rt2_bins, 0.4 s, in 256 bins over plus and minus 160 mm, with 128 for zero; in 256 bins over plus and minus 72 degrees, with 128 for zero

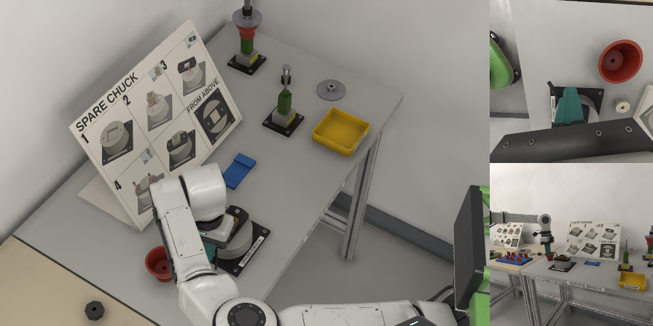R 815 -204 87, 0 0 -100, 99 -16 0, 0. Base. Camera 614 553 1320, 11 -63 -77, -99 -17 0

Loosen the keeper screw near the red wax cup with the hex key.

0 87 92 129 128 128 125 254 128 128 128
